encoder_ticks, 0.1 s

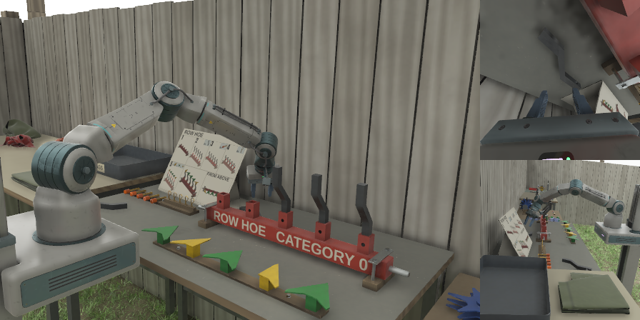R joints -15 67 -50 75 86 64 75, 755 -51 106, 36 33 -87, -73 68 -4, 49. Torso joints 522. Base. Camera -414 -930 552, 75 63 -22, 65 -76 2
1878,2805,1478,2896,3023,2771,2905,49,522,0,0,2048

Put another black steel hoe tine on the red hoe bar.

1907,2830,1517,2875,3052,2775,2891,49,522,0,0,2048
